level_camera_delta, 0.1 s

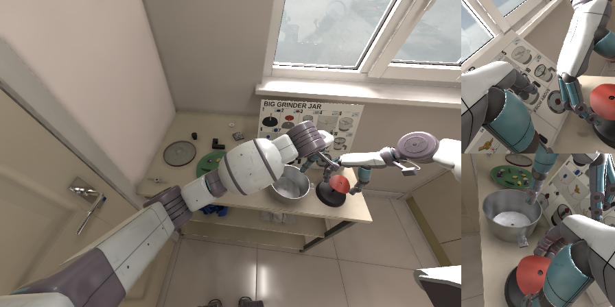R 429 599 332, -11 96 -27, -72 11 68, 71, tips 21 12 153, 34 103 155, 9 103 155. L 332 540 422, 14 98 14, -70 20 -69, 119, tips 21 14 152, 30 -130 154, 6 -130 154. Base. Camera 1511, 0 78 63, 100 0 0

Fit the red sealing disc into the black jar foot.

R500502500500500500498t500501500i500499500m500500500 L500500500t500500500i500500500m500500500 B500500500
